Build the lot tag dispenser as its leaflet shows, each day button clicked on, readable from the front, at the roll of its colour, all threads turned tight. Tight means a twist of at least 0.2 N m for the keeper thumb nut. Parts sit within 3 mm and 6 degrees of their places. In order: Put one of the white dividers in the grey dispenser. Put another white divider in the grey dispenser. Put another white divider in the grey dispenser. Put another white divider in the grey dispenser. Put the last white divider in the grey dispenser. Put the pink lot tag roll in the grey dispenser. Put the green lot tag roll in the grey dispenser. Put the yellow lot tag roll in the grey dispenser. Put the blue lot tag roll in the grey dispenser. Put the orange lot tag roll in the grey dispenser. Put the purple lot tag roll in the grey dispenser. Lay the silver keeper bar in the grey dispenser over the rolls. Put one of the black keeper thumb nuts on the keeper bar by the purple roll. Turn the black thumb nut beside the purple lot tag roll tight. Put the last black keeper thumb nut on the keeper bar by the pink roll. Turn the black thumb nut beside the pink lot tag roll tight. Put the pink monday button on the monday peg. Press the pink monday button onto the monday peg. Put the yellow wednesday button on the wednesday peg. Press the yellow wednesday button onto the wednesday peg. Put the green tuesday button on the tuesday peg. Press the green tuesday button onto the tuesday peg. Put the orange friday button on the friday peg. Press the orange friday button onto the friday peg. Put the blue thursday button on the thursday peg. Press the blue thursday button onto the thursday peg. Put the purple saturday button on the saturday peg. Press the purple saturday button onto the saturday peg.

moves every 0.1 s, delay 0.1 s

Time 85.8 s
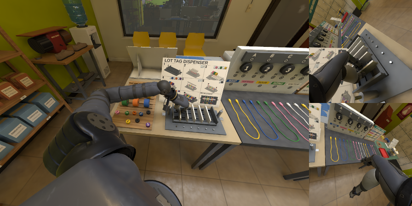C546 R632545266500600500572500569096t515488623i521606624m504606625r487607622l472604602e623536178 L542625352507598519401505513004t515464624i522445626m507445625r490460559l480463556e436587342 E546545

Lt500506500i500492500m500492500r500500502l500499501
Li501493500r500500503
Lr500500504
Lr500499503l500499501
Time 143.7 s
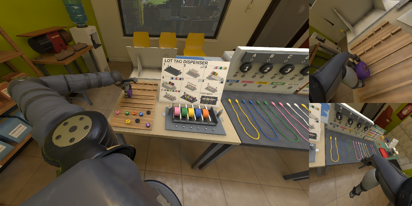C546 R632545266500600500572500569096t515488623i521606624m504606625r487607622l472604602e623536178 L453626398500600500496500400032t508485624i521417626m506460564r490462559l479462554e397556318 E546545

Li500512499
hold
Li499512499
Lm501499500
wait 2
L500499500t508492499i493504499m501497510r500497506l499499505
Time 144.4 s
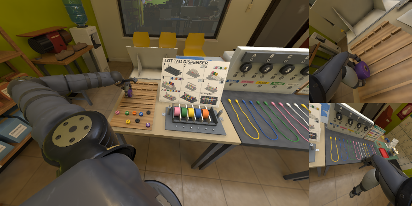C546 R632545266500600500572500569096t515488623i521606624m504606625r487607622l472604602e623536178 L453625398500600500496500400031t507484624i522418626m506460563r490462559l479462554e397556318 E546545

L500496500t508485498i494511498m501497507r500497504l500499503
L500484500t507479496i496519497m500497502r500498501l500498500
L501470500t501481496m500500498r500500497l501499497e496503494
L504457498t498481496m500500497r500500497e497505495
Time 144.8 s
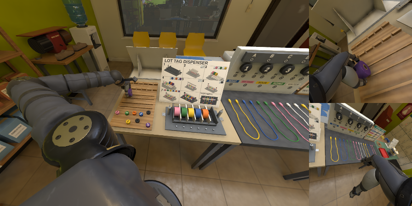C546 R632545266500600500572500569096t515488623i521606624m504606625r487607622l472604602e623536178 L453623398500600500496500400032t514483624i516416625m507457569r490460563l479461557e396556317 E546545

L509451496t498481496m500500497r500500497l500500498
L522457492
L536468487t500481497i502521498m500499498r500499497l500500498
L547482483
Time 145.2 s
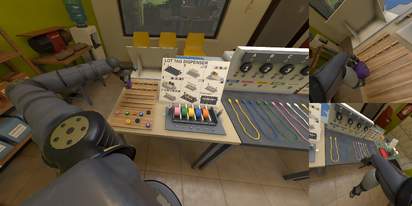C546 R632545266500600500572500569096t515488623i521606624m504606625r487607622l472604602e624536179 L458604396501600500496501400032t509483624i516416625m506456565r490460559l479460554e396557317 E546545

L551493481
L552499481t502481497i501520498m500499498r499499499l500499499
L552500481
L552500481
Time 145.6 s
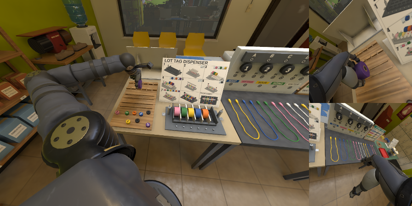C546 R632545266500600500572500569096t515488623i521606624m504606625r487607622l472604602e623536178 L479599388500600500496500400032t506484624i518417626m506455564r490459557l479460552e404555328 E546545

L553500480i500519497r500499499l500499499
L553500480
Re500500501 L552500480e545494529
L552500481
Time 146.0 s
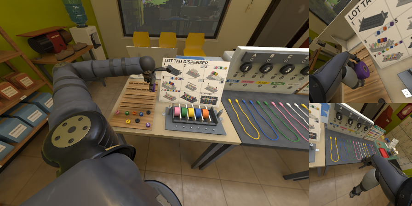C546 R632545266500600500572500569096t515488623i521606624m504606625r487607622l472604602e623536178 L501599380500600500496500400032t505483624i519418626m506455562r490458556l478458551e420554341 E546545

L552499481
L552500480
L552500481
L552499481e556496512
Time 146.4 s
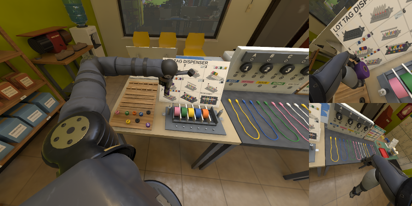C546 R632545266500600500572500569096t515488623i521606624m504606625r487607622l472604602e623536178 L523600371500600500496500400032t505483624i519418626m506455562r490458556l478458551e441552351 E546545

Re499497498 L552500480e558495508
L552499480500500500500e559496503
L552500480e559499499
L552499481500500500500e557498495
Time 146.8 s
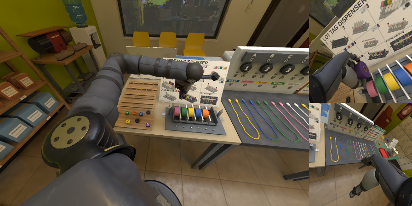C546 R632545266500600500572500569096t515488623i521606624m504606625r487607622l472604602e623535178 L546599363500600500496500400032t505483624i519418626m506455562r490458556l478458551e466549355 E546545

L552499481t503481497r500499500
L551500480
L551501480
L550507481
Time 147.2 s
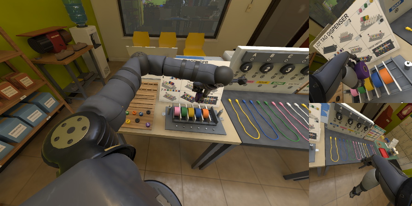C546 R632545266500600500572500569096t515488623i521606624m504606625r487607622l472604602e623535178 L568599355499600500496500400032t504483623i519418626m506455562r490457556l478458551e489549351 E546545

L545513483e544505480
L532522488e532509484
L519527493e520513489
L508526498e508512495
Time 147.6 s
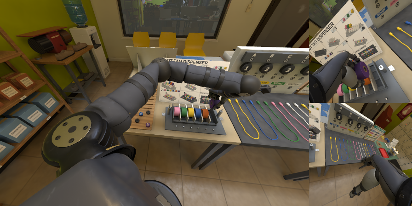C546 R632546266500600500572500569096t515488623i521606624m504606625r487607622l472604602e623535178 L587605348499600500496500400032t504483623i519418626m506455562r490457556l478458551e508553343 E546545

L501519500e504510498
L499509501
L499503500500500500500
hold
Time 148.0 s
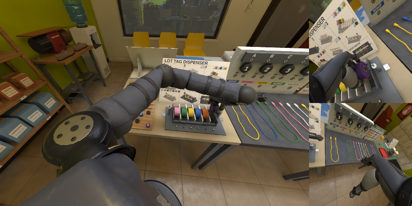C546 R632546266500600500572500569096t515488623i521606624m504606625r487607622l472604602e623536178 L589614347499600500496500400032t504483623i519418626m506455562r490457556l478458551e510557342 E546545

hold
hold
L499503500500496500500
L499507499500493501500
L500512499500495501500
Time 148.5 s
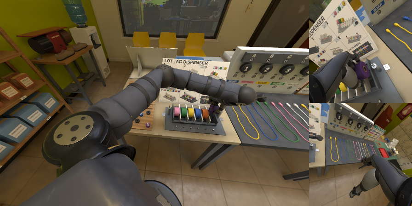C546 R632546266500600500572500569096t515488623i521606624m504606625r487607622l472604602e623536178 L589614347499600500499500400032t504483623i519418626m506455562r490457556l478458551e511558342 E546545

L500514500
L499515500
L499514500
L500512500
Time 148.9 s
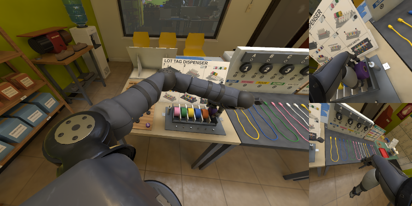C546 R632546266500600500572500569096t515488623i521606624m504606625r487607622l472604602e623536178 L589620347498600500503500400032t504483623i519418626m506455562r490457556l478458551e512561340 E546545

L500511500
L500509500
L500506500
L500503500
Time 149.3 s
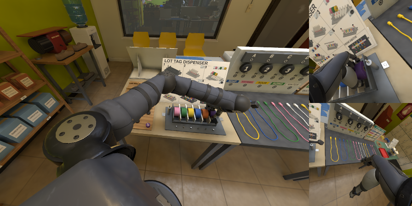C546 R632546266500600500572500569096t515488623i521606624m504606625r487607622l472604602e623536178 L589625347498600500503500400032t504483623i519418626m506455562r490457556l478458551e512564340 E546545

hold
hold
Lt500508500i500494500m499503500r500502501l501501502
Lt498516499i499492500
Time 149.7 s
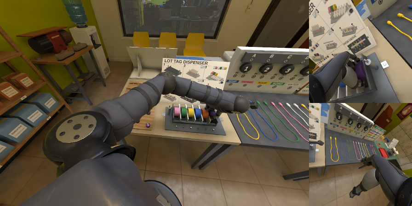C546 R632546266500600500572500569096t515488623i521606624m504606625r487607622l472604602e623536178 L589626347498600500503500400032t504483623i519418626m506455562r490457556l478458551e512564340 E546545

Li499492499m498503499
Lt498512499i499492499m498503499r500502501l501501501
Lt500503500i500498500m499503499
Lt501498501r500502501l501501501
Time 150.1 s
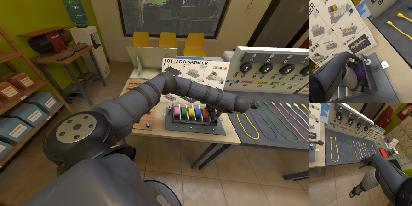C546 R632546266500600500572500569096t515488623i521606624m504606625r487607622l472604602e623536178 L589626347498600500503500400051t502499622i518408625m504459562r490460558l479460553e512564340 E546545

Lt501496501i501502501m502502502r500502501l501501501
Lt500496500m502501504l501501501
Lt500498500i500501500m502500504l501501501
Lm501498503
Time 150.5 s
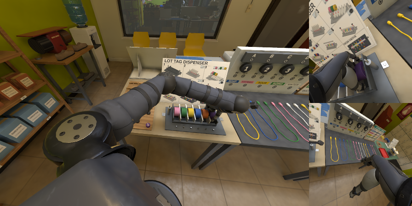C546 R632546266500600500572500569096t515488623i521606624m504606625r487607622l472604602e623536178 L589626347498600500503500400045t502495623i519409626m506461564r491462559l479461554e512564340 E546545

Lm500497501
Lm499497500
L500499500t513502501i497500500m500497508r499498507l499499505
L500490500t512494501i497508500m500498508r499498506
